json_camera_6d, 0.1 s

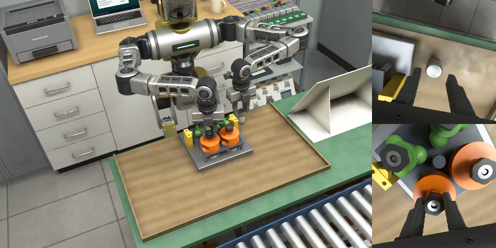R 86 36 1354, 9 74 66, 99 -4 -9, 29. L 228 -54 1526, 9 75 66, 93 -31 21, 41. Base. Camera 1065, -9 -74 -66
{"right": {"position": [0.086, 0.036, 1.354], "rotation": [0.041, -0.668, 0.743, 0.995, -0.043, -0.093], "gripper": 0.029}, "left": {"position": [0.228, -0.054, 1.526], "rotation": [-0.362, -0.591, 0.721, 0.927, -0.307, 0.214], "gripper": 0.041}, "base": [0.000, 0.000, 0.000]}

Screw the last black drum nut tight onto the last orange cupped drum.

{"right": {"position": [0.086, 0.036, 1.354], "rotation": [0.503, -0.610, 0.612, 0.859, 0.275, -0.432], "gripper": 0.018}, "left": {"position": [0.228, -0.054, 1.526], "rotation": [-0.362, -0.591, 0.721, 0.927, -0.307, 0.214], "gripper": 0.041}, "base": [0.000, 0.000, 0.000]}
